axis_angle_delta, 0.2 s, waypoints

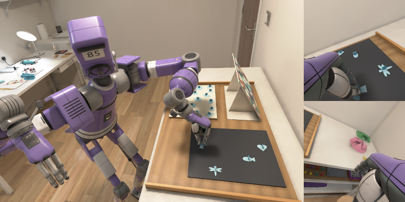R 317 -368 1116, 0 0 -100, 100 0 0, 96, tips 15 -12 123, 21 106 124, 4 106 125, -13 107 122. L 541 120 948, 17 -20 -96, -84 -54 -4, 0, tips 15 -41 125, 16 -52 126, 7 -44 66, -10 -42 58. Camera 850 -426 1587, -61 57 -55, 74 66 -13

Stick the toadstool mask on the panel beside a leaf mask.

right position: 0.0 0.1 0.1; rotation: -0.95 -0.32 0.03 0.1
left position: -2.1 4.9 1.3; rotation: 0.00 0.00 -1.00 12.0; thumb: 0.1 -0.6 -0.2; index: 0.1 0.7 -0.3; middle: 0.0 -0.1 0.1; ring: 0.0 0.0 0.0
